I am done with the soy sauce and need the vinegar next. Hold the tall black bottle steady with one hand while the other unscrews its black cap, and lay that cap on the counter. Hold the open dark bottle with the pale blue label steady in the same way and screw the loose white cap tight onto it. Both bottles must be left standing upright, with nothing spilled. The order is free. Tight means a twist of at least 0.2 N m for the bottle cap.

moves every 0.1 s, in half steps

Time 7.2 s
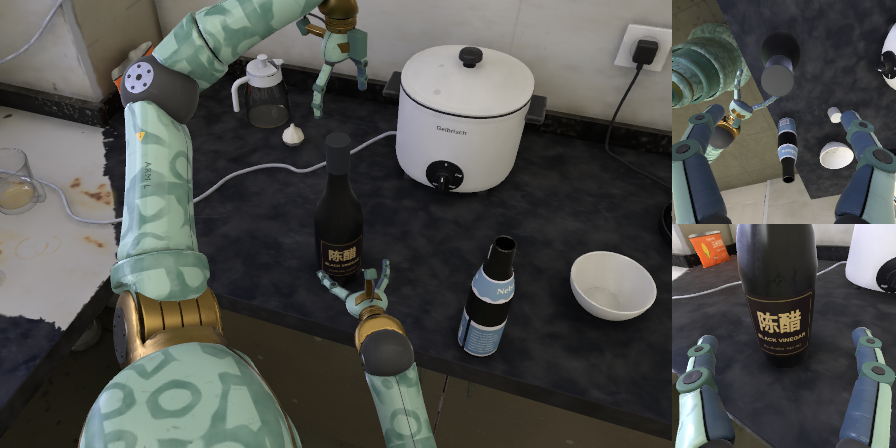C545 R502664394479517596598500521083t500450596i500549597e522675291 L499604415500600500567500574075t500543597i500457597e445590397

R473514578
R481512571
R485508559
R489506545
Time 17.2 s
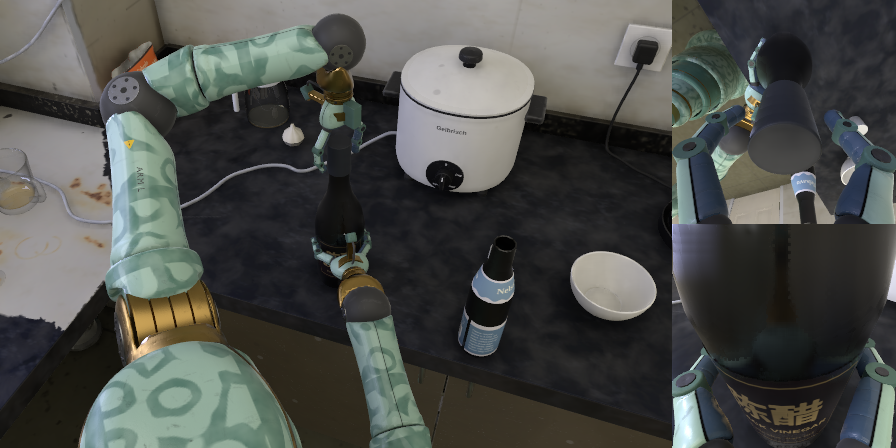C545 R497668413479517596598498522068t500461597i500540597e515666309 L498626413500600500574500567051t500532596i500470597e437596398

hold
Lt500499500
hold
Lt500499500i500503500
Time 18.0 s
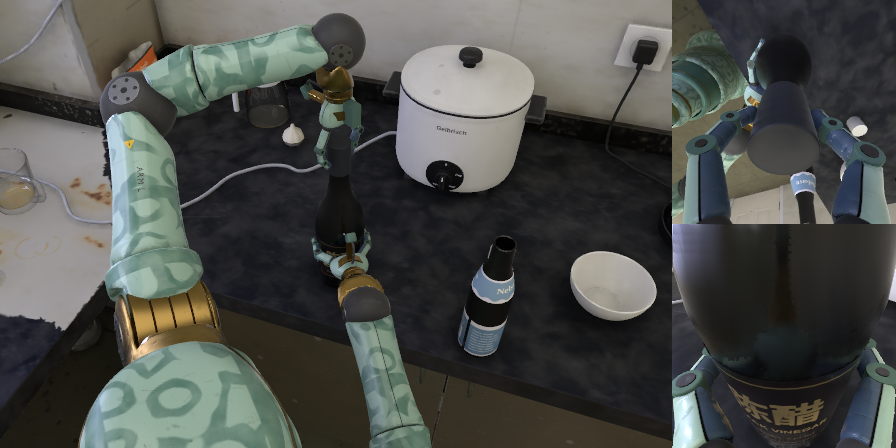C545 R497668413479517596598498522068t500461597i500540597e515666309 L498626413500600500574500567031t500521597i500479597e437596398

Lt500480492i500529486
Lt500468481i500542467
Lt500465475i500543458
hold
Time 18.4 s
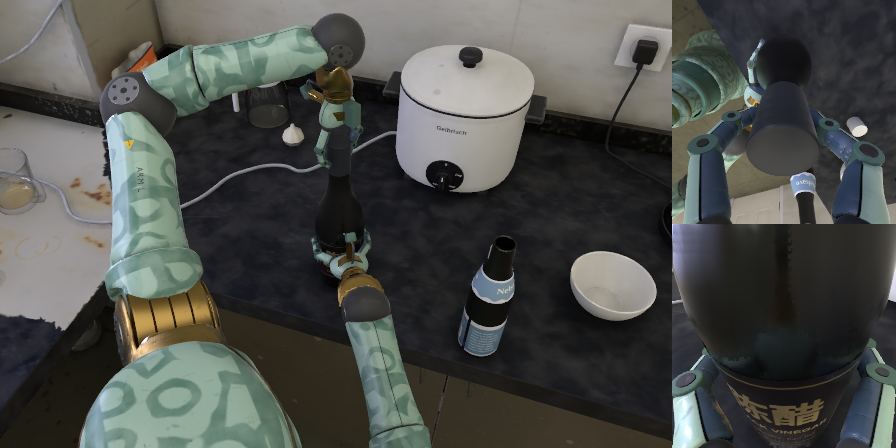C545 R497668413479517596598498522068t500461597i500540597e515666309 L498627413500600500574500567027t500518595i500481596e437596399

Lt500465475i500544457
Lt500466476
hold
hold
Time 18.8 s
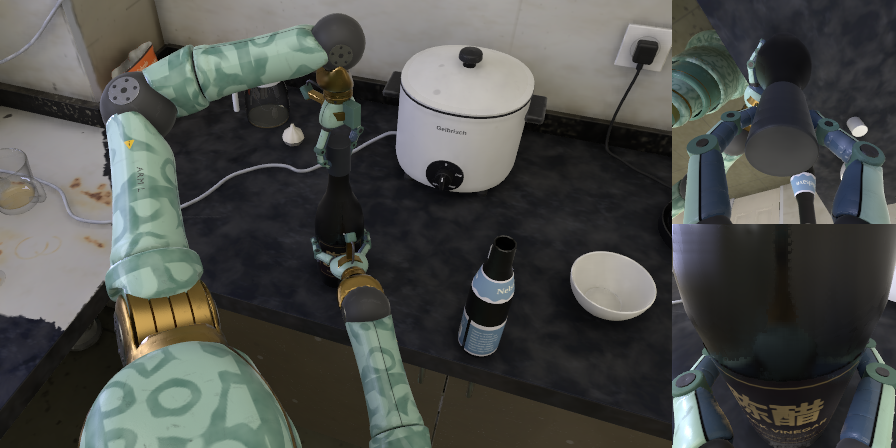C545 R497668413479517596598498522068t500461597i500540597e515666309 L498627413500600500574500567027t500518595i500481596e437596399

hold
hold
hold
hold
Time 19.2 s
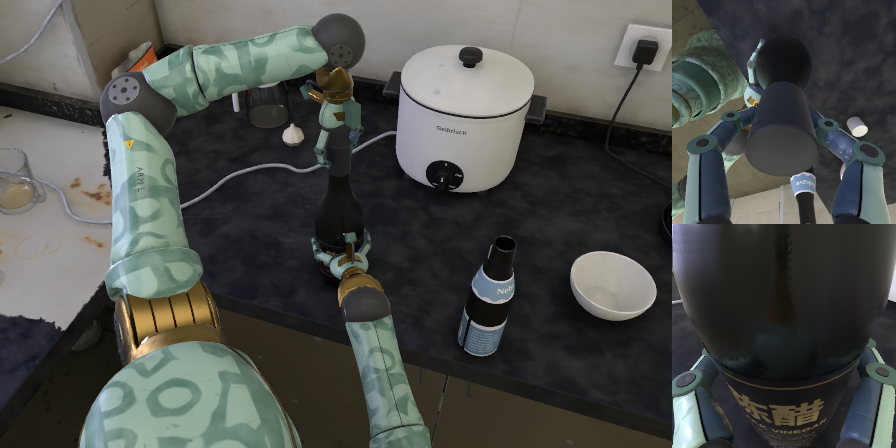C545 R497668413479517596598498522068t500461597i500540597e515666309 L498627413500600500574500567027t500518595i500481596e437596399

L498496497500484500500
L498498497500468500500
L498498497500456500500
L498498497500446500500
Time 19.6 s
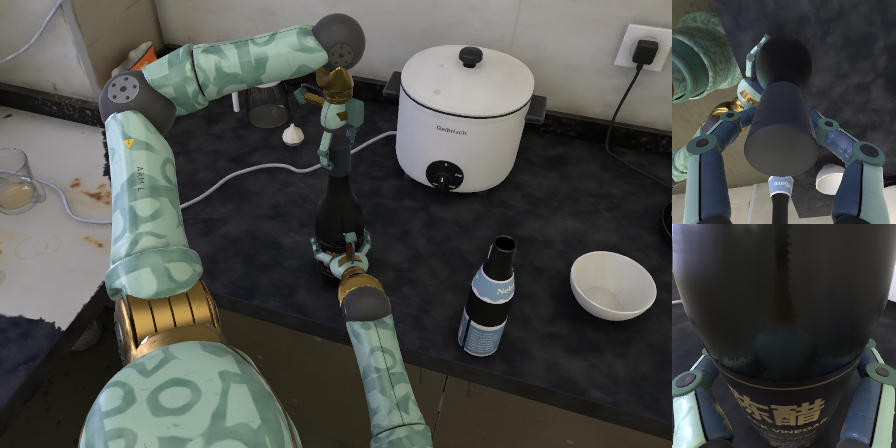C545 R497668413478517596597498522068t500461597i500540597e515666309 L498627413500600500555500583027t500518595i500480596e437596398

L498498497502440499500
L498498497502436499500
L497498495500434500500
L498498497500440500500
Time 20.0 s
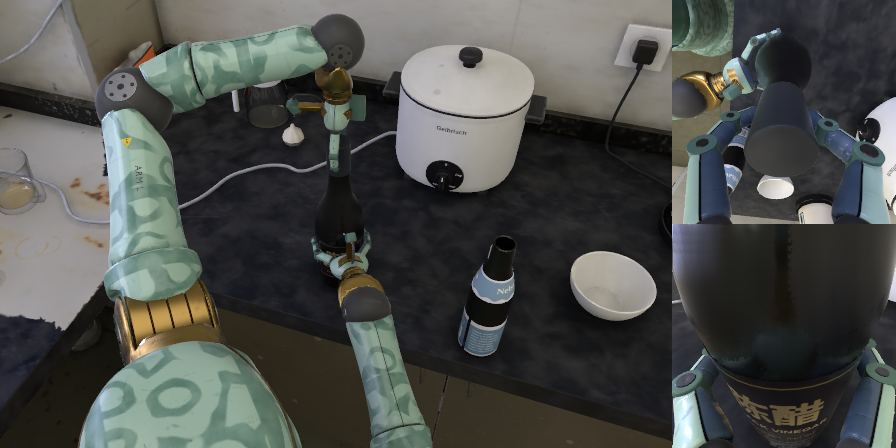C545 R497668413479517596598498522068t500461597i500540597e515666309 L497627413500600500511500599027t500518595i500480596e437594397

L498498497500462500500
hold
hold
hold
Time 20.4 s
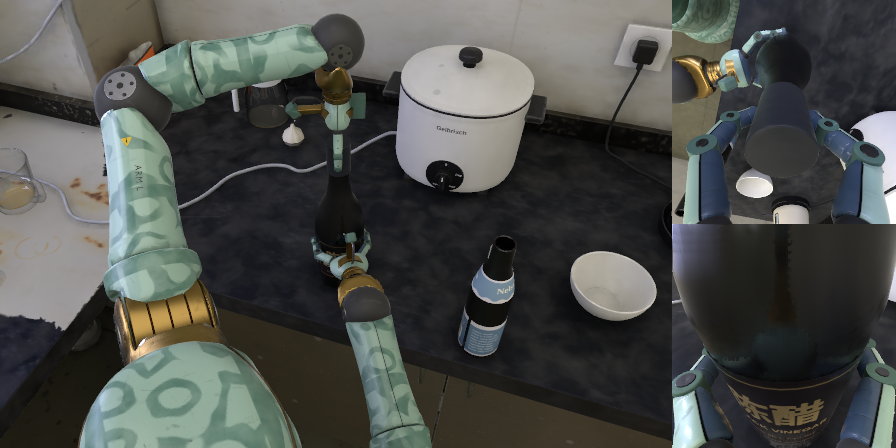C545 R497668413479517596598498522068t500461597i500540597e515666309 L497627413500600500500500600027t500518595i500480596e437594397

hold
hold
hold
hold
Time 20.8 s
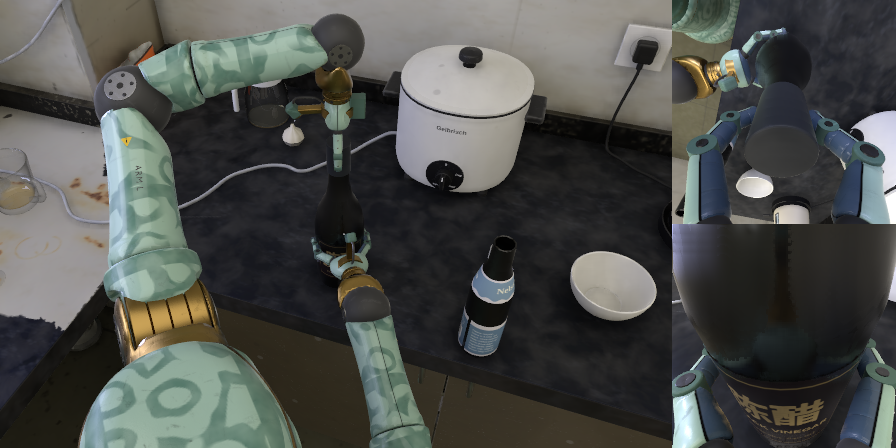C545 R497668413479517596598498522068t500461597i500540597e515666309 L497627413500600500500500600027t500518595i500480596e437594397

L498500497500476500500
L498500497500450500500
L498500497500428500500
L498498497500410500500
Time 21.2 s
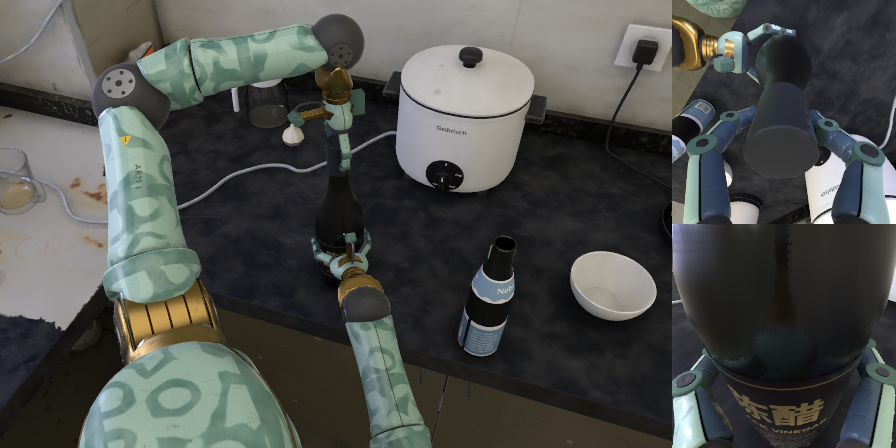C545 R497668413479517596598498522068t500461597i500540597e515666309 L497627413500600500459500591027t500518595i500480596e437592396

L498498497500398500500e504476486
L498498497500392500500
L498498497502392499500
L498498497502392499500
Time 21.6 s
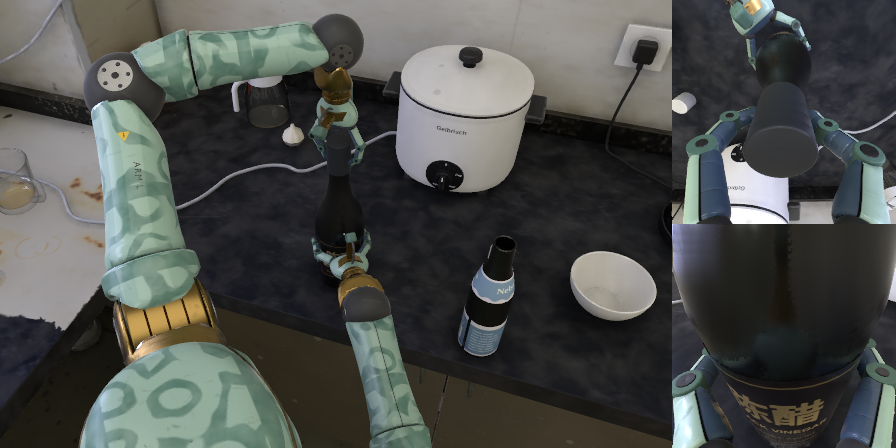C545 R497668413479517596598498522068t500461597i500540597e515666309 L497626413501600500406500534027t500518595i500480596e437587393

L500498496500390500500
L500498496500390500500t500467478i500544456e513468479
L498498497500392500500
L498498497500392500500
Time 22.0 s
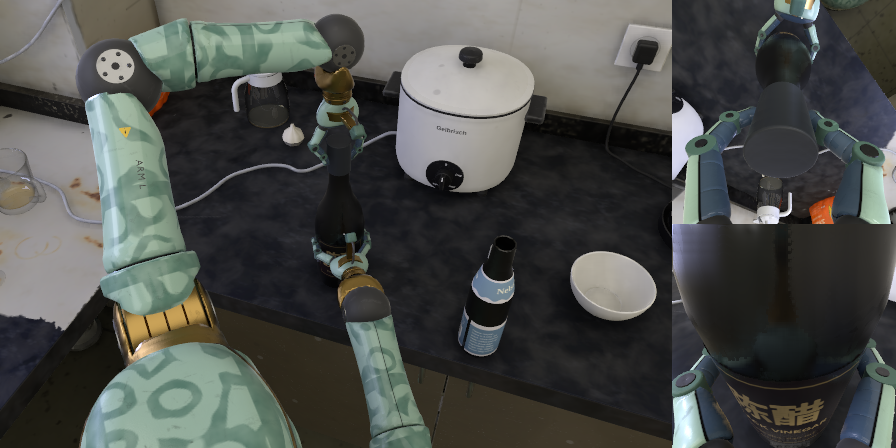C545 R497668413479517596598498522068t500461597i500540597e515666309 L497626413500600500411500454027t500518595i500480596e438581389

L499498498500390500500e511486491
L499498498500390500500e505498501
L498498497500390500500e503504505
L498498497500392500500e504502502
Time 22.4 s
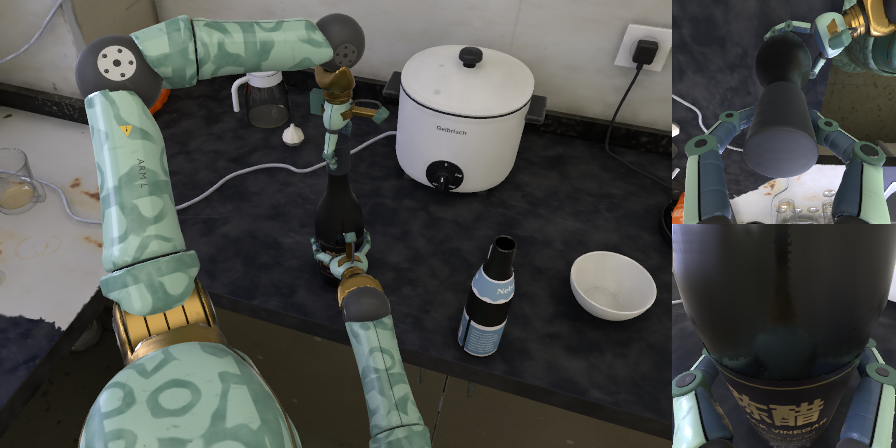C545 R497668413479517596598498522068t500461597i500540597e515666309 L497626413500600500474500404027t500518595i500480595e439579388

L499498498500392500500e505500501
L499498498500390500500e505498501
L498498497500390500500e504498500
L498498497500392500500e504500500
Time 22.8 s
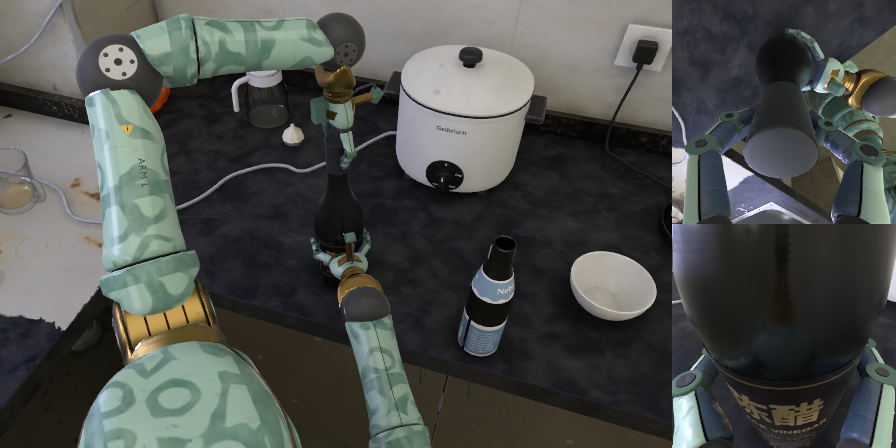C545 R497668413479517596598498522068t500461597i500540597e515666309 L497626413500600500553500415027t500518595i500480595e439579388

L499496498502392499500e502504503
L499496498502398499500
L498488497500436500500e505494497
L497478495500476500500e503502501
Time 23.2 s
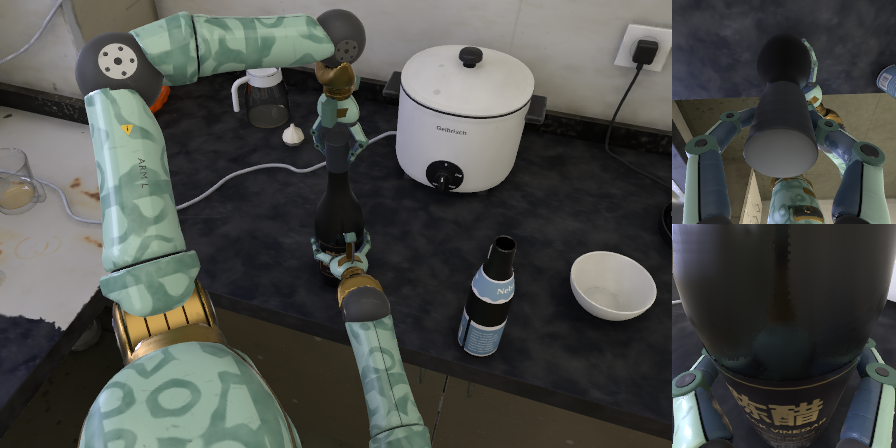C545 R497668413479517596598498522068t500461597i500540597e515666309 L498624413500600500591500458027t500518595i500481595e440578387

L498466497e502504503
L498456497e504498500
L498450497
L498450497
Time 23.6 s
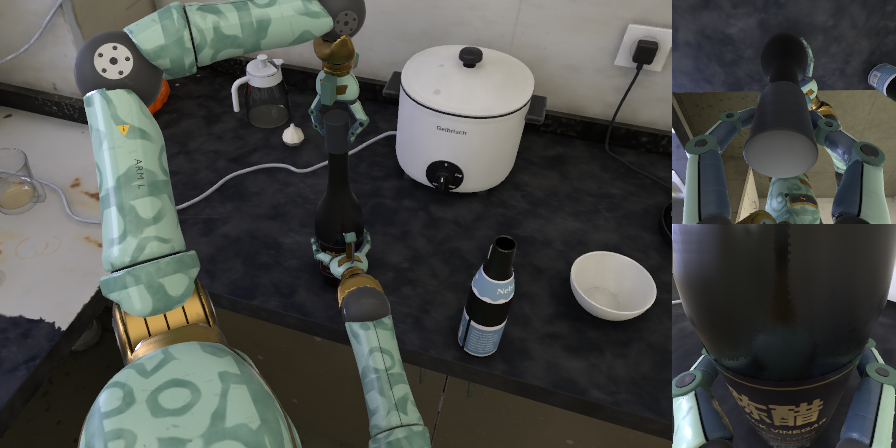C545 R497668413479517596598498522068t500461597i500540597e515666309 L497615413500600500591500459027t500518595i500480595e440578386

L498468497
L498488497
hold
hold
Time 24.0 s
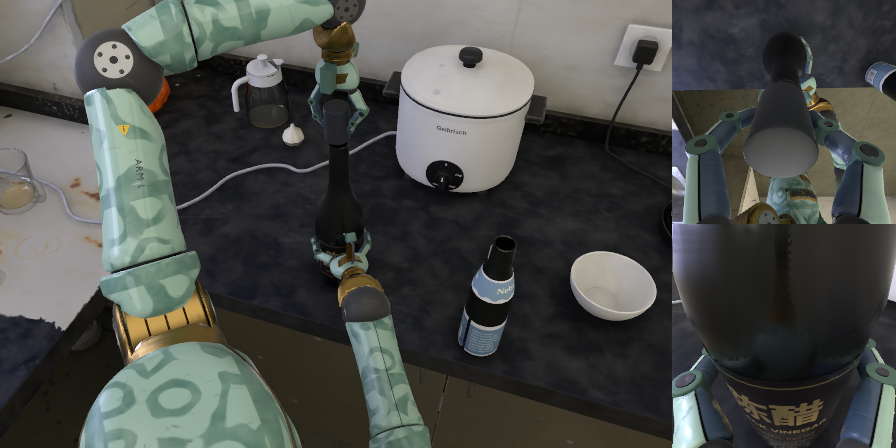C545 R497668413479517596598498522068t500461597i500540597e515666309 L497613413500600500591500459027t500518595i500480595e440577385

L466502480
L429510465
L415538468
L421570483
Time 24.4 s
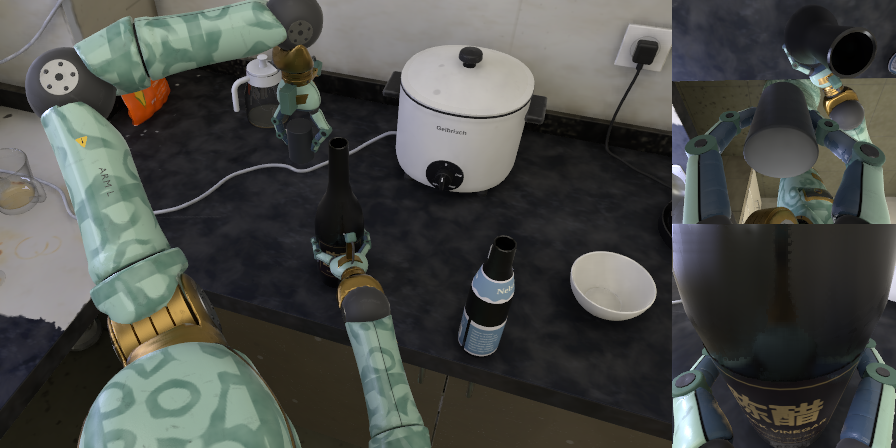C545 R497668413479517596598498522068t500461597i500540597e515666309 L483619408500600500591500459027t500518595i500480595e427581384

L442592512
L464600537
L478602554
L485600562
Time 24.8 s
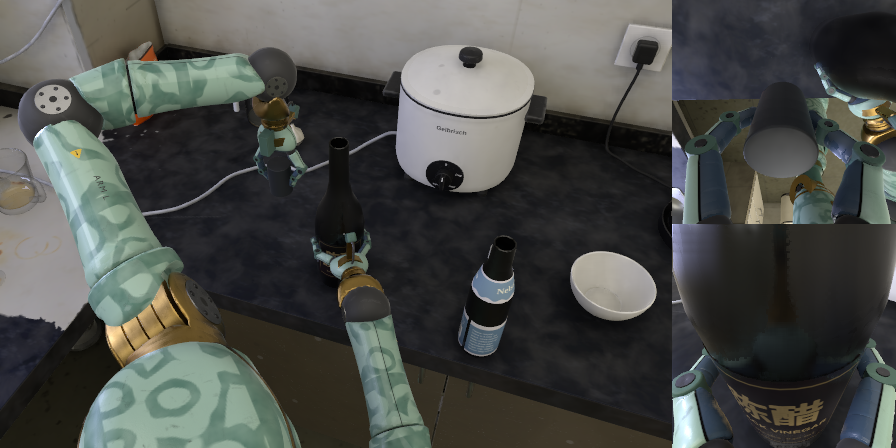C545 R497668413479517596598498522068t500461597i500540597e515666309 L476641417500600500591500459027t500518595i500480595e419593388

L486600564
L487600563
L487600563
L488600560
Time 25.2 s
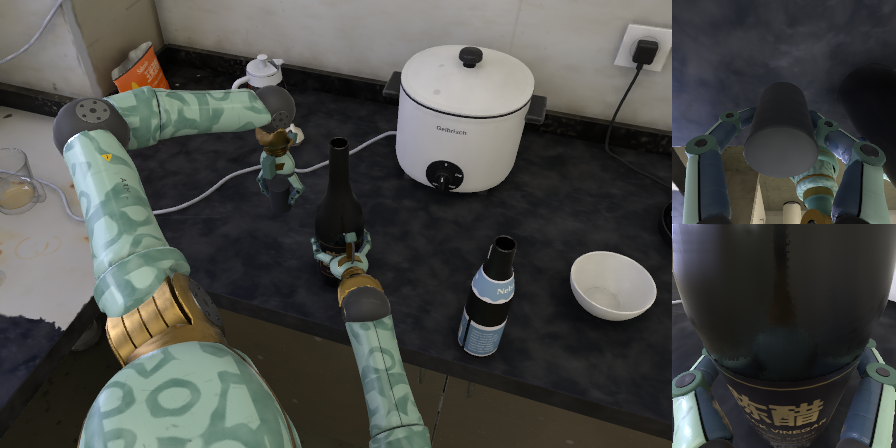C545 R497668413479517596598498522068t500461597i500540597e515666309 L473664432500600500591500459027t500518595i500480595e422603395

L489598545
L494592529
L496574514
L498554501
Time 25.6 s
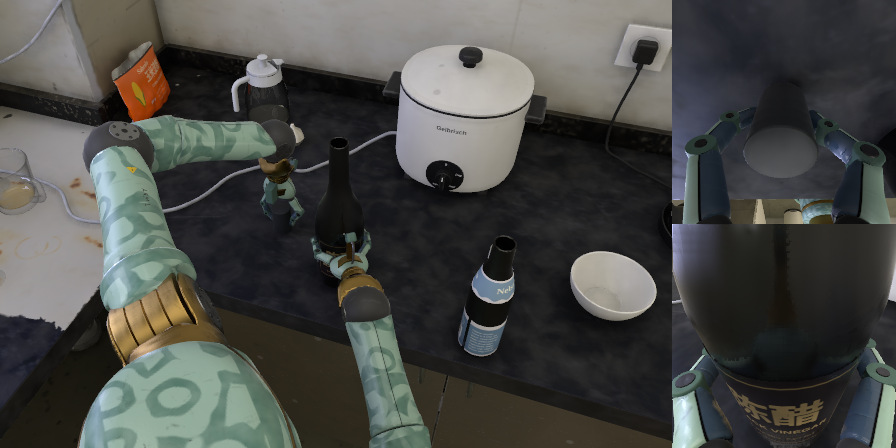C545 R497668413479517596598498522068t500461597i500540597e515666309 L472682438500600500591500459027t500518595i500480595e426615400

L498528497
hold
hold
R497498495502498499500t500526498i500461494 L499500498t500480492i500532484
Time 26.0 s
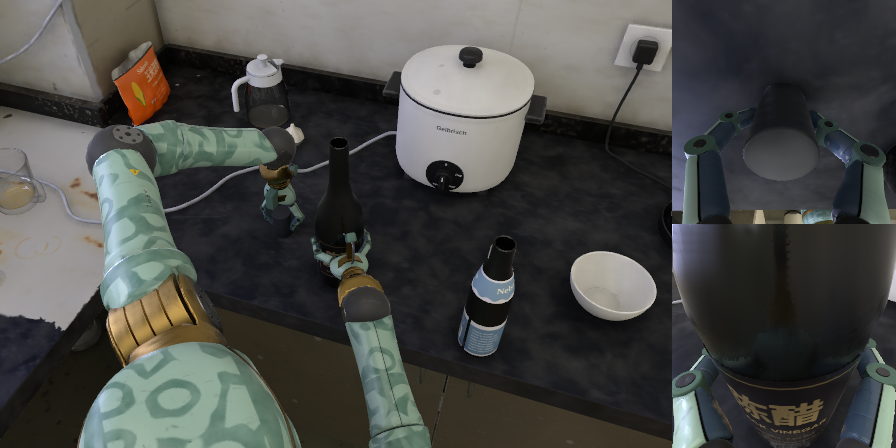C545 R497668413479517596598498522068t500461597i500540597e515666309 L472684438500600500591500459027t500518595i500480595e426617401

R494498494501498497500t500499500i500499500 L499498498t500499500i500504500
Rt500498500i500502500 Lt500502500i500498501
Rt500495500i500503501 Lt500504500i500496500
Rt500490499i500506501 Lt500510501i500491501
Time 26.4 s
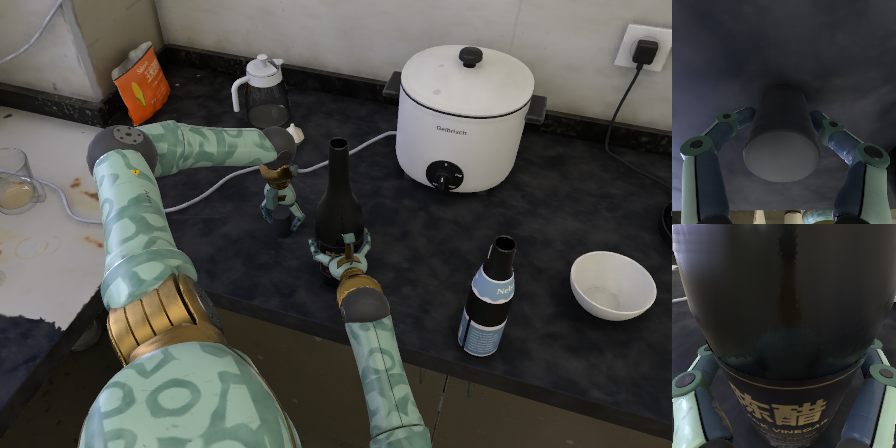C545 R497668413478517596597497522077t500458597i500546596e515666309 L472684438500600500591500459033t500522595i500477596e426617401

Rt500490499i500505501 Lt500512501i500489501
R500496496t500494499i500504500 Lt500509501i500492501
R501496490 L500488496t500504500
R506492462 L500454496
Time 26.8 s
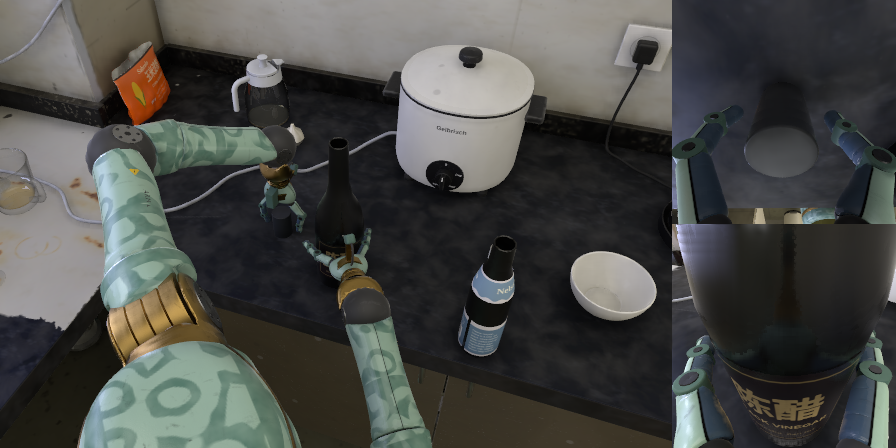C545 R497667411478517596597497522083t500450596i500551597e515667308 L472682438500600500591500459052t500532596i500469597e426617401

R512486433i500499500 L498420497
R516484419i500498500 L498402497
R515486422 L498404497
R509490451 L498440497
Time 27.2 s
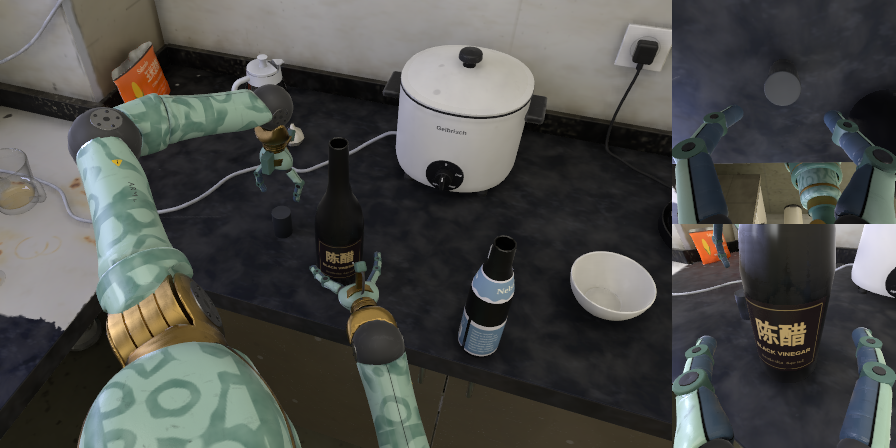C545 R500665397479517596597497522083t500450596i500549597e519675295 L472665438500600500591500459052t500532596i500469597e424609398

R502496483 L499480498
hold
R499498498
L498496497
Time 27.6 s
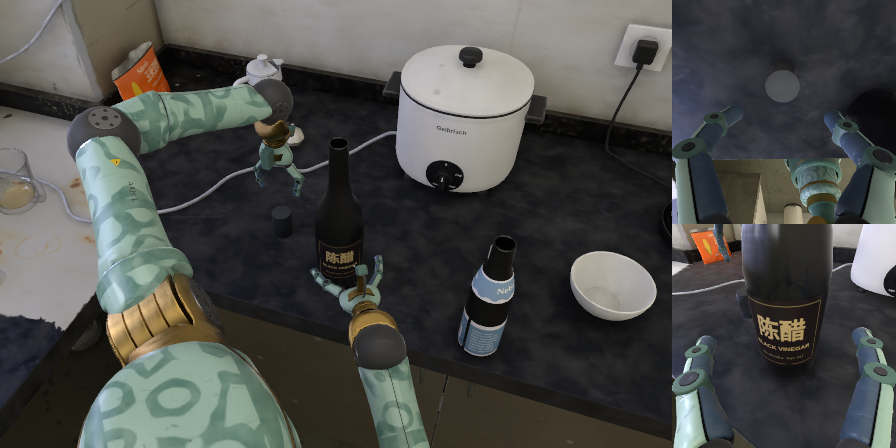C545 R501664395478517596597497522083t500450596i500549597e520675293 L472663438500600500591500459052t500532596i500469597e424608398

R500490496e494494501 L498490497e501494502
R498478497e482488501 L498478497e501486502
R496464498e476476502 L498464497e499478503
R499454498e477466504 L498454497e497474502
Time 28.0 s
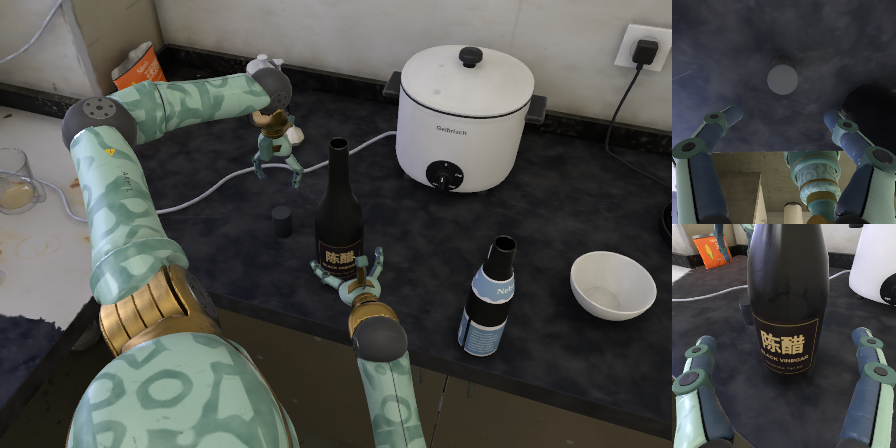C545 R500659395478517596597497522083t500450596i500549597e517673294 L472657438500600500591500459052t500532596i500469597e424604398

R501446497e478462506 L498444497e497470502
R499450498e481462504 L498450497e498472501
R498456497e486462503 L498458497e499474503
R498458497e487462501 L500460496e499476503
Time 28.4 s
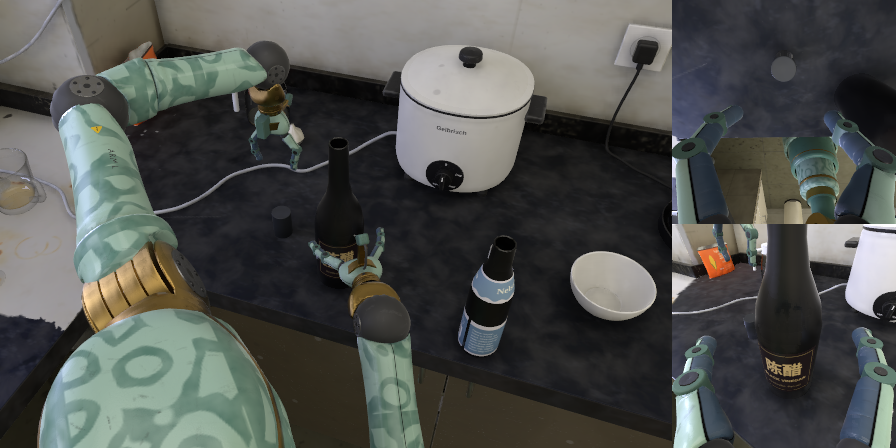C545 R501648395478517596597497522083t500450596i500549597e513665294 L472646438500600500591500459052t500532596i500469597e423597398

R501458497e488460502 L500458496e499474503
R499460498e489460501 L499458498e499472503
R498460497e489460501 L499460498e499474503
R498458497e488460502 L498458497e499474503
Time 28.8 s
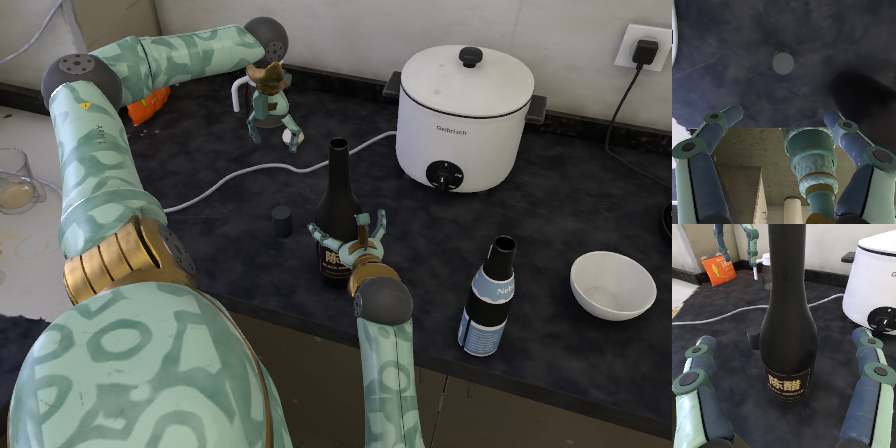C545 R501641395478517596597497522083t500450596i500549597e510656294 L472639438500600500591500459052t500532596i500469597e423590398

R499460498e488460502 L498458497e499474503
R501462497e488460502 L498460497e499474503
R501460497e487460501 L500462496e501474502
R498466497e484462500 L500468496e501474502
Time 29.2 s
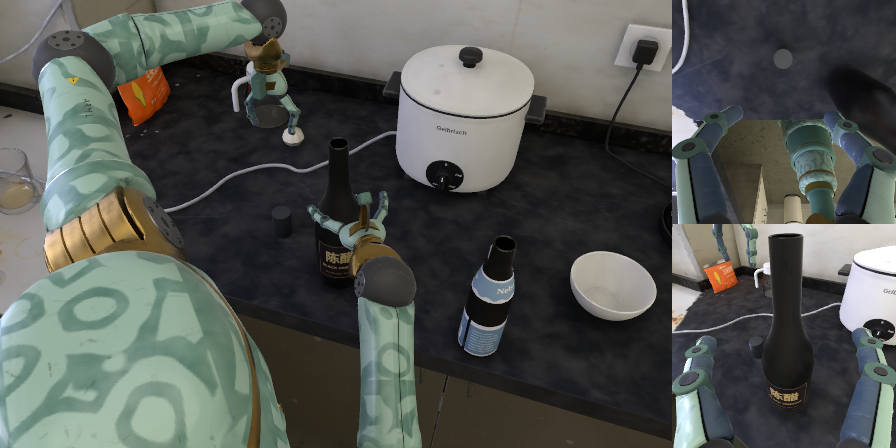C545 R501632395478517596597497522083t500450596i500549597e507648294 L472630438500600500591500459052t500532596i500469597e422583398

R498480497e484474500 L498480497e501484502
Re489490501
hold
hold
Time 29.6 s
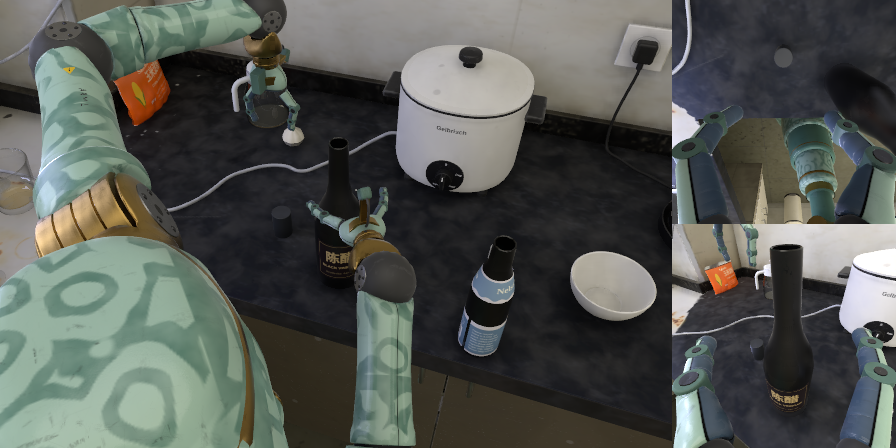C545 R501630395478517596597497522083t500450596i500549597e505645294 L472628438500600500591500459052t500532596i500469597e422581399

hold
hold
R536496459500506500500t500504501i500497501 L545498479505508493500t500509501i500491500
R577496421500510500500t500514504i500481504 L593498458511514487500t500513500i500487500
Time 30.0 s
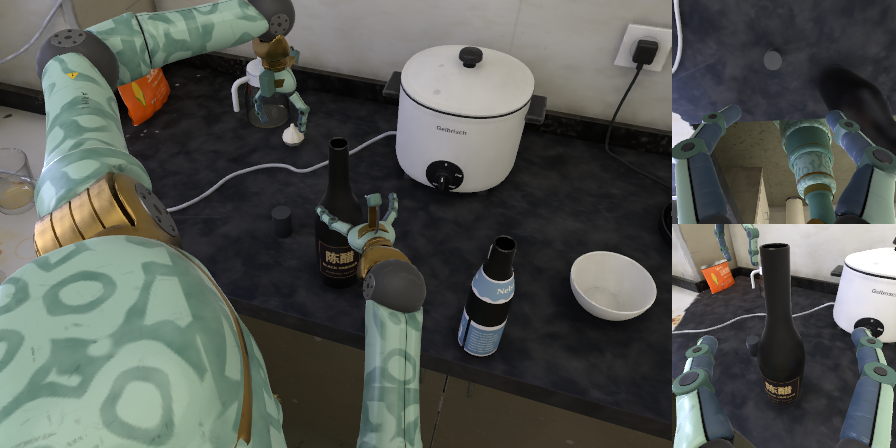C545 R506630389481517597598497520083t500452596i500548597e506646291 L479628435503600503589498455060t500536597i500465597e423584399

R593496405501512502500t500504500i500497500 L612498450513514483500t500512500i500488500
R590496407499512503500t500515503i500477503 L611498453513514483500
R586502409499512503500t500496498i500505498 L609498454514516485500
R587510411500512500500i500507498 L608498452514516485500
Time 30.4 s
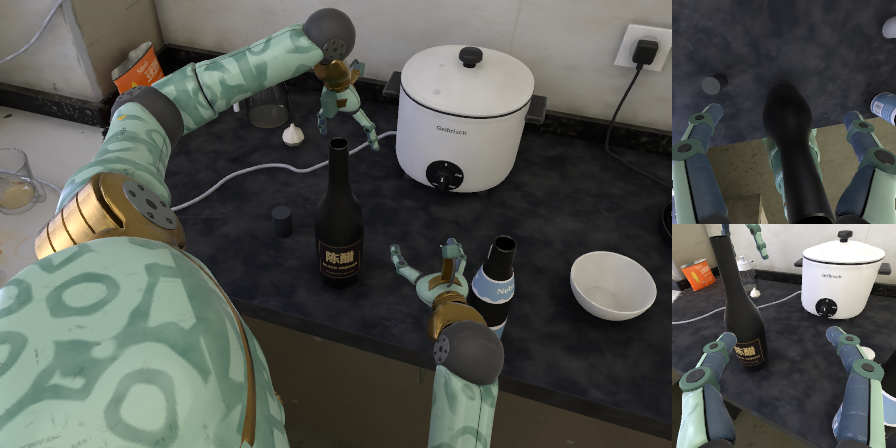C545 R527630369490517598599499511063t500461598i500535600e514649274 L504628425516598512583493445079t500545596i500456597e438603402

R581534417500512500500i500512497 L608498452514514485500
R570562425501512502500 L608498452515514487500
R558588439501512502500 L609498454515516487500
R546606451500512500500 L609500454517516486500
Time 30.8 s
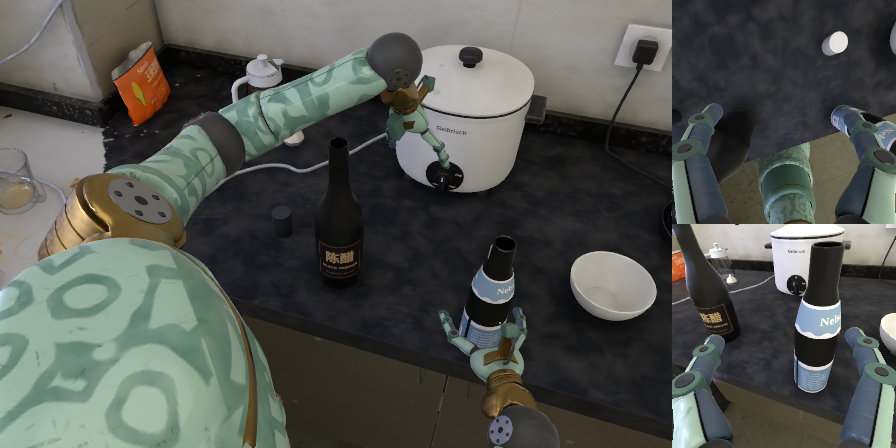C545 R540643356497517599600499503079t500455596i500545597e517649257 L526628417526595519577491436079t500545596i500456597e457612400

R539612459498512501500 L609504454517514486500
R534606462498510501500 L605514454517514486500
R520566475500506500500 L587546462518514487500e553520472
R506520490 L562578471518514487500e525532474
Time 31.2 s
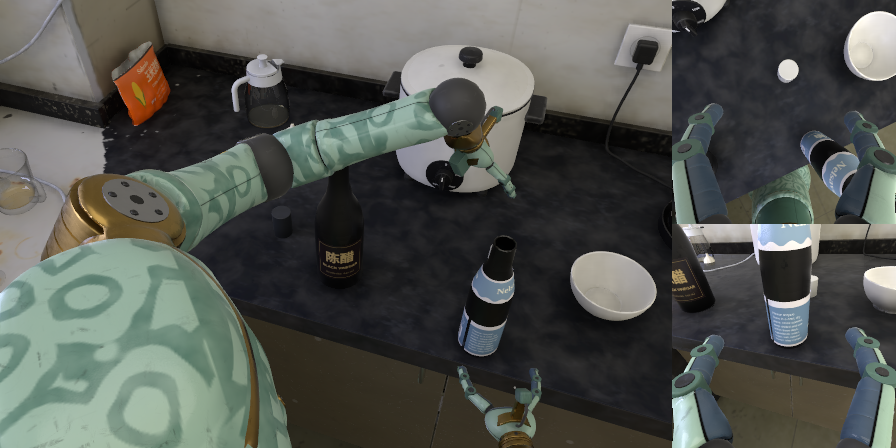C545 R548664348504517598600500496079t500455596i500545597e512651253 L550636407539587529567494426079t500545596i500456597e472616394

L532602484518512487500e497544479
L509616492518512487500e480548481
L501620497518514487500
L496610498519512489500
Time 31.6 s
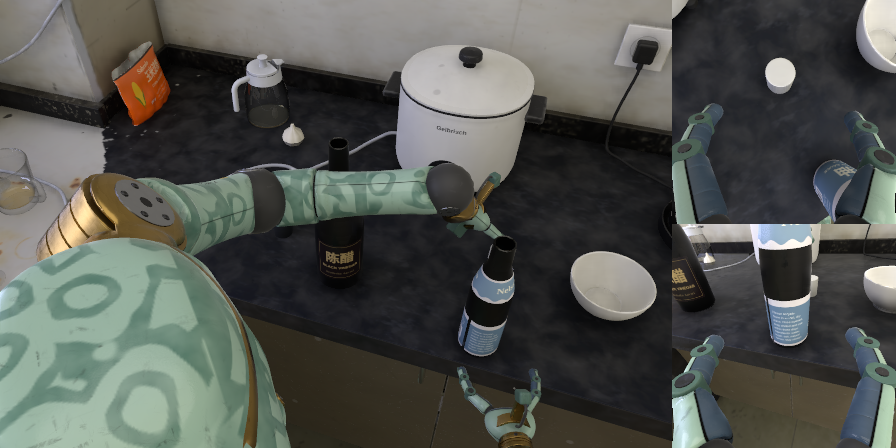C545 R548664348504517598600500496079t500455596i500545597e512651253 L554658406549580535560498420079t500545596i500456597e469626390

L496568498512508493500
hold
L499500498
hold
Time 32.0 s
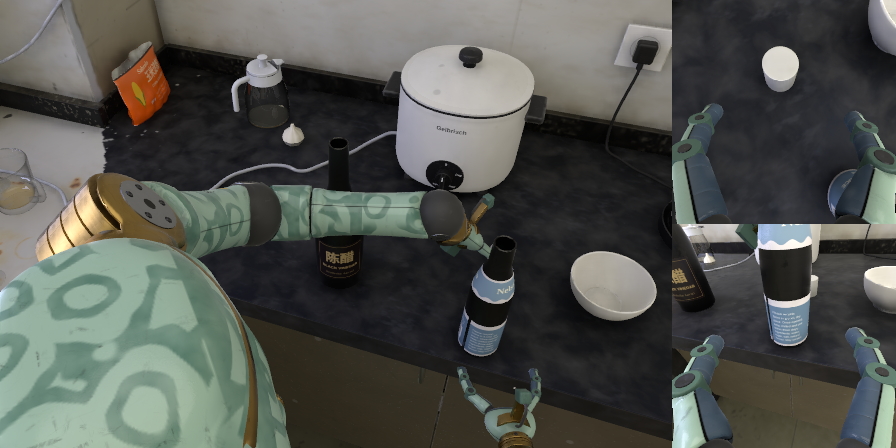C545 R548664349504517598600500496079t500455596i500545597e512651253 L553666406553576537557500418079t500545596i500456597e468630388

hold
hold
L497496499
hold
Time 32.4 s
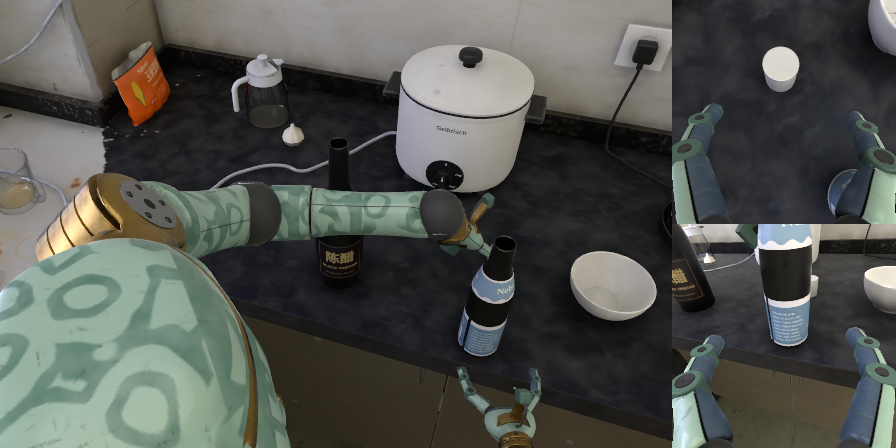C545 R548664349504517598600500496079t500455596i500545597e512651253 L553666406553576537557500418079t500545596i500456597e467630388

hold
hold
L525532523t500489500i500512500
L550564543t500491502i500509502
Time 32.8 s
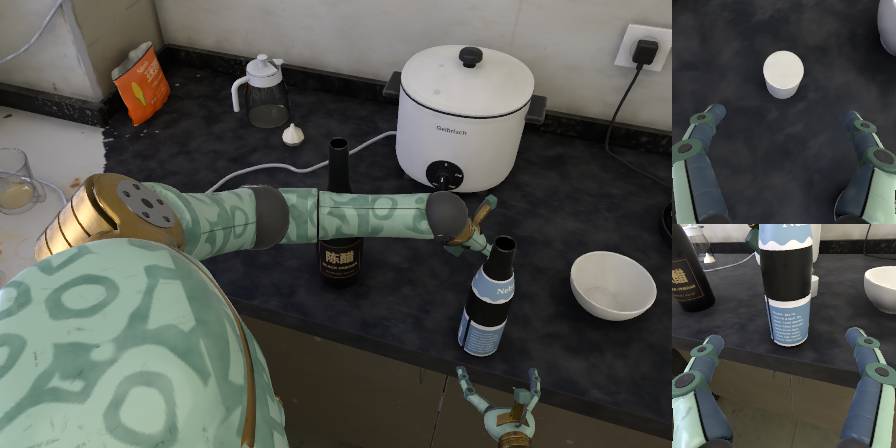C545 R548664349504517598600500496079t500455596i500545597e512651253 L555669408553577537558500418075t500544596i500457597e470630386

L550568538t500478501i500532499
L535556524t500500499i500503500
L520538514t500503499i500499499
L509522508t500507499i500491499
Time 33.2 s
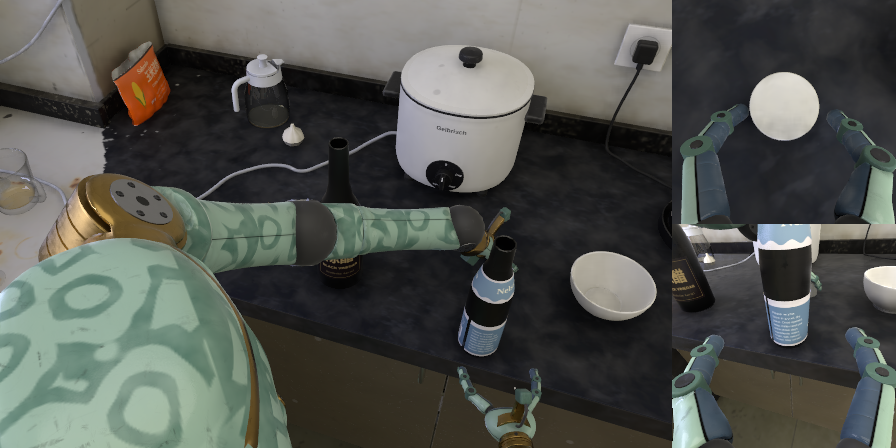C545 R548664349504517598600500496079t500455596i500545597e512651253 L565683415553577537557500418055t500535597i500470598e485629378

L502508503t500501500
Lt500494500i500509499
Lt500476497i500533491
L496498498t500499499i500498499
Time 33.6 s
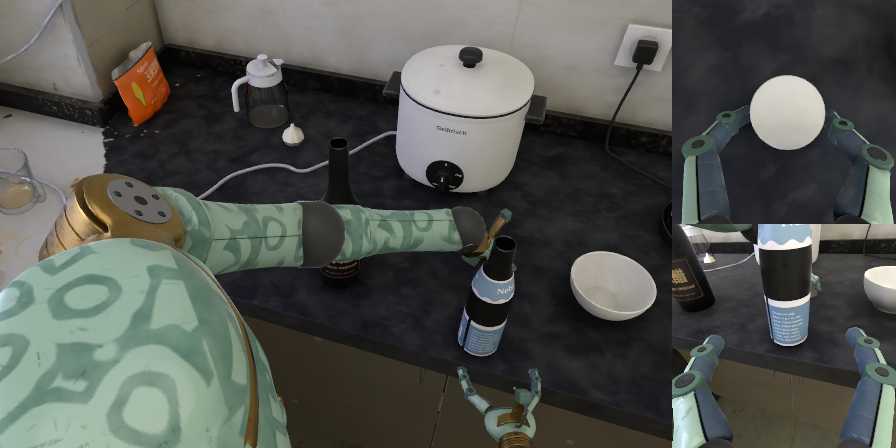C545 R548664348504517598600500496079t500455596i500545597e512651253 L565683416553576537557500418034t500526597i500481596e488628376

hold
Lt500508500i500484501
Lt500504500i500491500
Lt500501500i500497500
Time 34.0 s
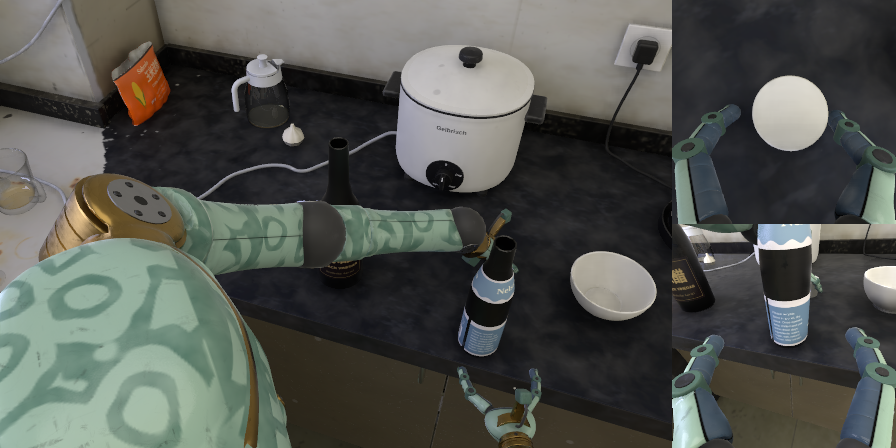C545 R548664348504517598600500496079t500455596i500545597e512651253 L565683416553576537557500418056t500534596i500467597e488628376

hold
L495496496i500501500
hold
hold
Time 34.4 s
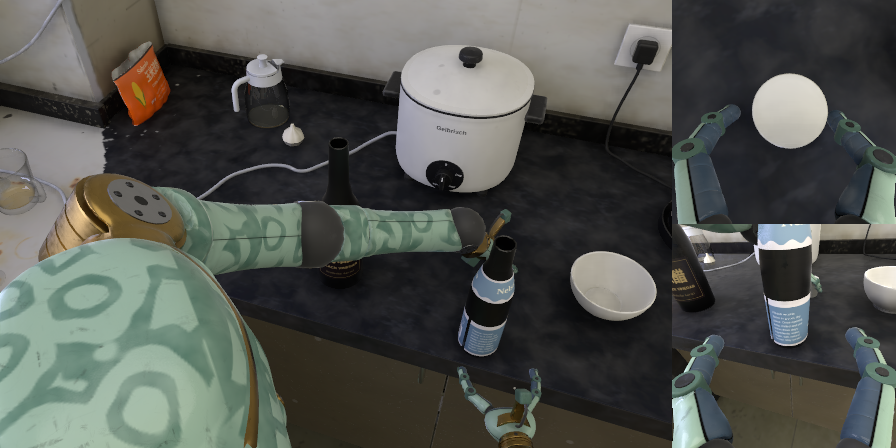C545 R548664349504517598600500496079t500455596i500545597e512651253 L565683415553577537558500418056t500533596i500467597e487628376

hold
Lt500489500i500512500
hold
Lt500490500i500512500
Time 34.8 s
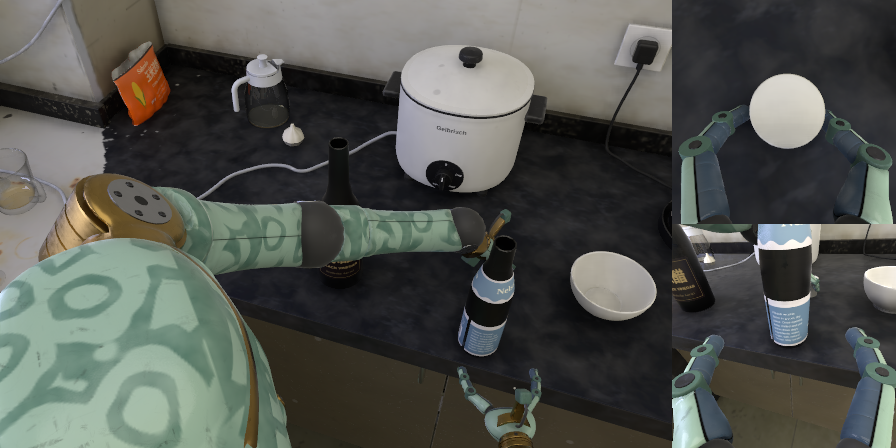C545 R548664349504517598600500496079t500455596i500545597e512651253 L565683415553576537558500418038t500524596i500476597e487628376

Lt500495500i500505500
Lt500499500
Lt500483495i500524491
Lt500469485i500541473
